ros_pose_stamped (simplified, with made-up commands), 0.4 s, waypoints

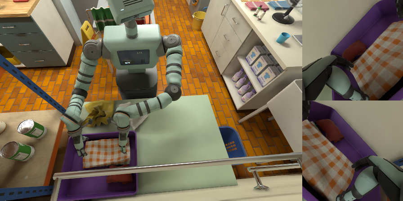R 565 -298 913, 0 4 -100, 100 0 0, 72, tips 12 -3 104, 18 82 105, 3 82 105. L 567 -88 912, 0 -3 -100, -100 0 0, 73, tips 12 3 104, 18 -82 105, 3 -82 105. Base. Camera 757 45 1716, -50 5 -86, 8 100 1
right_pose: {position: {x: 0.5654, y: -0.2982, z: 0.9128}, orientation: {x: -0.706, y: -0.708, z: -0.013, w: 0.014}}
right_gripper: {position: 0.0724}
right_thumb: {thumb_x: 0.0123, thumb_y: -0.0032, thumb_z: 0.1044}
right_index: {index_x: 0.0178, index_y: 0.0819, index_z: 0.1051}
right_middle: {middle_x: 0.0031, middle_y: 0.0817, middle_z: 0.1053}
left_pose: {position: {x: 0.5669, y: -0.0876, z: 0.9122}, orientation: {x: 0.706, y: -0.708, z: 0.012, w: 0.011}}
left_gripper: {position: 0.0726}
left_thumb: {thumb_x: 0.0124, thumb_y: 0.0035, thumb_z: 0.1043}
left_index: {index_x: 0.0179, index_y: -0.0817, index_z: 0.1052}
left_middle: {middle_x: 0.0035, middle_y: -0.0819, middle_z: 0.1053}
base: {forward: 0.0000, left: 0.0000, turn_left: 0.000}

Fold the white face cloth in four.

right_pose: {position: {x: 0.5676, y: -0.2973, z: 0.9444}, orientation: {x: -0.706, y: -0.708, z: -0.014, w: 0.014}}
right_gripper: {position: 0.0790}
right_thumb: {thumb_x: 0.0127, thumb_y: -0.0060, thumb_z: 0.1044}
right_index: {index_x: 0.0178, index_y: 0.0843, index_z: 0.1051}
right_middle: {middle_x: 0.0031, middle_y: 0.0857, middle_z: 0.1053}
left_pose: {position: {x: 0.5685, y: -0.0857, z: 0.9434}, orientation: {x: 0.706, y: -0.708, z: 0.017, w: 0.013}}
left_gripper: {position: 0.0791}
left_thumb: {thumb_x: 0.0123, thumb_y: 0.0062, thumb_z: 0.1043}
left_index: {index_x: 0.0179, index_y: -0.0851, index_z: 0.1052}
left_middle: {middle_x: 0.0035, middle_y: -0.0852, middle_z: 0.1054}
base: {forward: 0.0002, left: -0.0001, turn_left: 0.000}
